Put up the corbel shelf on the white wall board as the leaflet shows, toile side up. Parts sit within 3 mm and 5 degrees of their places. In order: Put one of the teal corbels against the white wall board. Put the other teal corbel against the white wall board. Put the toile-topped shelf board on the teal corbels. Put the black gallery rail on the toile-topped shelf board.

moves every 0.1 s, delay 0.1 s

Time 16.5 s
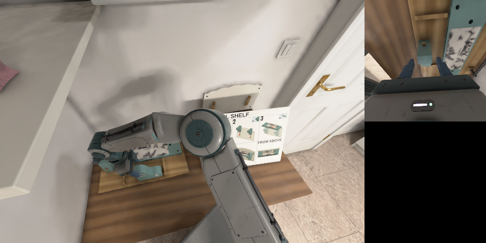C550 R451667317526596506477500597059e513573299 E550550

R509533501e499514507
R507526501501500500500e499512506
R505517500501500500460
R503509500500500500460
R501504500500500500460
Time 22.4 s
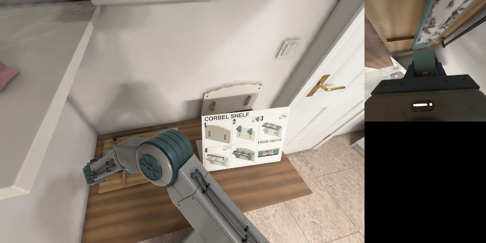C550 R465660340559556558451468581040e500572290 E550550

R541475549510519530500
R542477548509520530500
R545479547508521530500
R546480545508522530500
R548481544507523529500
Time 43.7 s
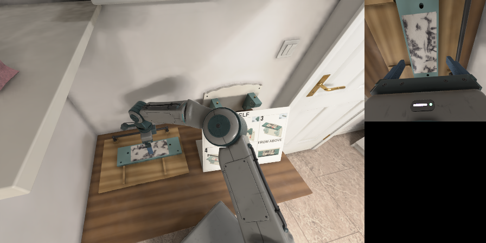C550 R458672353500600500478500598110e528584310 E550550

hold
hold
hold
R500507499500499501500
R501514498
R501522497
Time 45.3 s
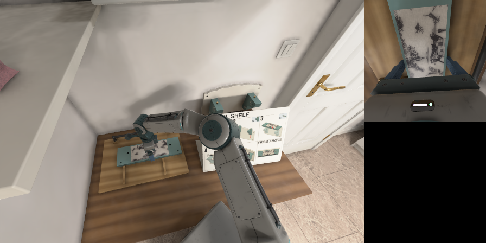C550 R458688351499600499477500597106e527592312 E550550

R500501500500500500490
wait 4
R500494500
R500484500
R500467500
R501452501e509476494
R508440507501500500500e514471493
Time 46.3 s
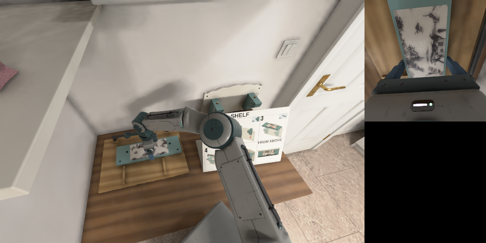C550 R458683351499600499477500597106e527589311 E550550

R517436514502501500500
R529438522
R537444527503500501500
R545452531504500501500
R550456531504501501500
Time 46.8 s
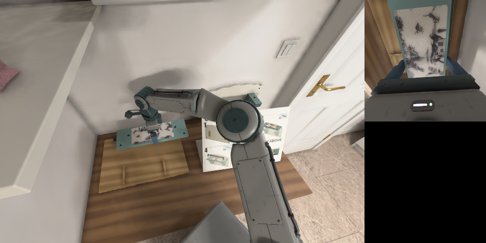C550 R469653359499600502477497597106e537574307 E550550

R554462531504501500500e534486494
R557466532504500500500
R559471531504500500500
R561474530504501501500
R564479528504501501500
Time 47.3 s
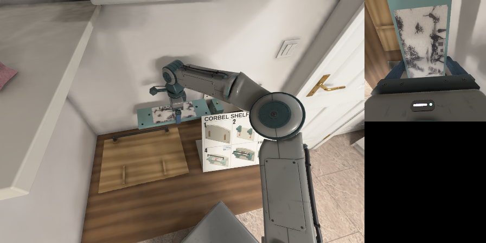C550 R499634376498599510478490597106e557566303 E550550

R566483527504500501500
R567487525504500501500e534501495
R568491523e533505495
R570496520503500500500e533507496
R570499518504500500500
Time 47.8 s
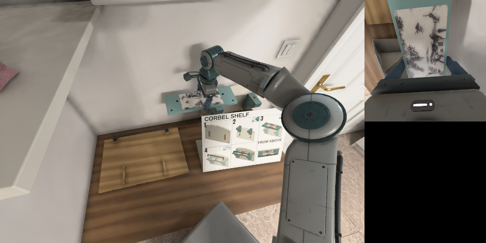C550 R529627388496599516478484596106e571566301 E550550

R570503516504500501500
R570506514503500501500
R570510512503500501500
R569512509503500501500
R563513506503500501500
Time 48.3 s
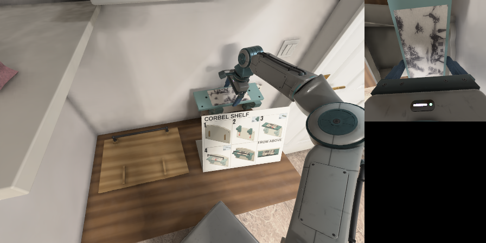C550 R565630396495598521478478595106e586571298 E550550

R553513504
R537509503501500500500
R523506501501500500500
R511502500
hold
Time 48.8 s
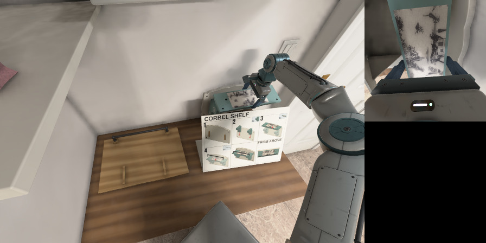C550 R588635398494597524478475594106e596577297 E550550

hold
hold
hold
hold
hold
R496501501e502504501
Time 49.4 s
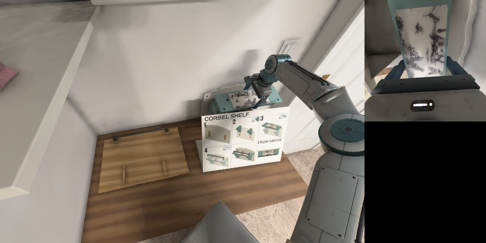C550 R590636398494597524478475594106e596577297 E550550

R493505503e500506504
R487512506
R483516508
R483517508
R488515507
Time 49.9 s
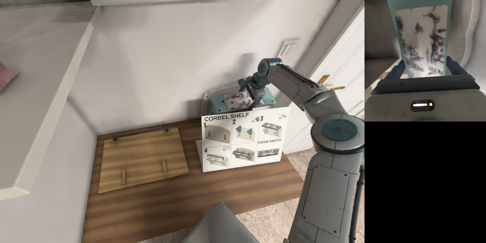C550 R584642401494597524478475594106e595581299 E550550

R494511505
R497508503
R499504502
R500501501501500500510
R500500500
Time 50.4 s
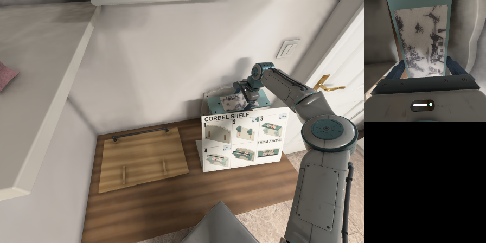C550 R581647403494597524478475594106e592584302 E550550

R500500500
hold
hold
hold
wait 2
R501497500506500502500
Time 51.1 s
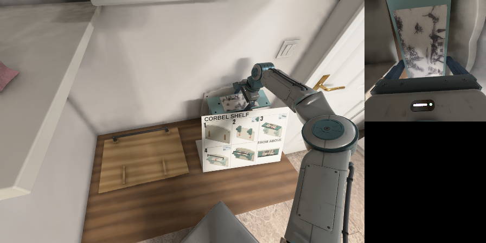C550 R581647403494597525478474594110e593584302 E550550

R501493499512500504500
R502491496517500505500
R500493494519500505500
R498497493519500505500
R497499494518500504500
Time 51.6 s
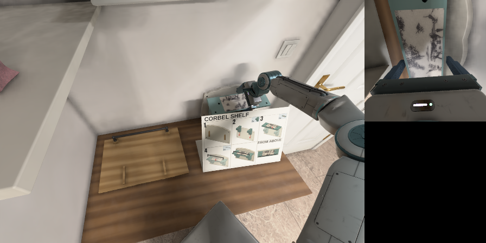C550 R581644402488587548480451585110e603577292 E550550

R497502499517500504500
R495502504515500504500
R497496505509500503500
R498489503
R500484504
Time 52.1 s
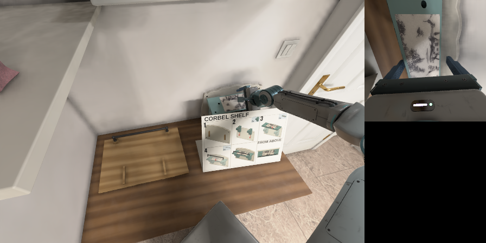C550 R580643402484573566483432571110e608572284 E550550

R499484506
R498489509
R498495510
R499499507
R500502503
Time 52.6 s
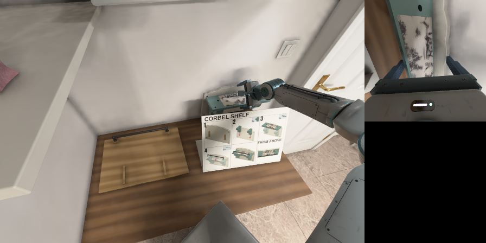C550 R579638406484573566484432572110e607572285 E550550

R499505501
R499510501e503507501
R500514499e503507501
R501517495499499499500
R503520486493499498500
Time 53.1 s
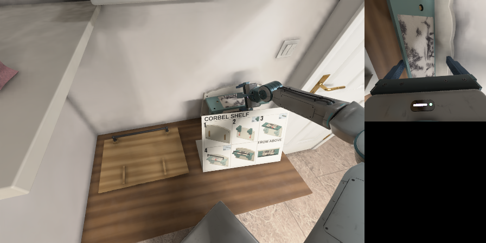C550 R579642406484573566483432571110e608574286 E550550

R504523478486500497500
R505519479481501496500
R503513485481500495500
R501507493486500496500
R500505496491500498500
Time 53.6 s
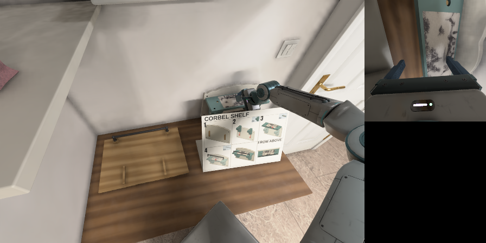C550 R581651398489588545480453586110e606576288 E550550

hold
hold
hold
R500498500
R500489500
R496472500
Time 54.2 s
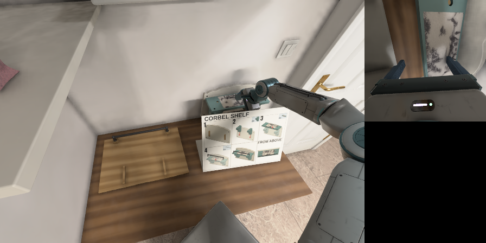C550 R581651397490590542479457588110e604576290 E550550

R489457499499499500460
R472451499498499499460
R456454497497499499460
R442464495496499499466e471481506
R437474492496499499500
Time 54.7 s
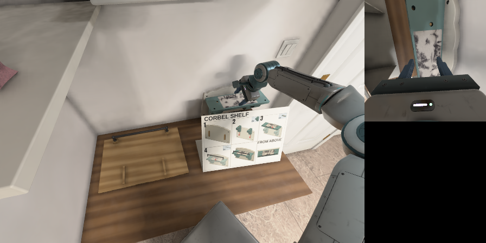C550 R571632396490592539478460589059e597568290 E550550

R433486490496499499500
R430495489497499499500
R430503487497499499500
R432509486497500500500
R433515486497500500500e467503513
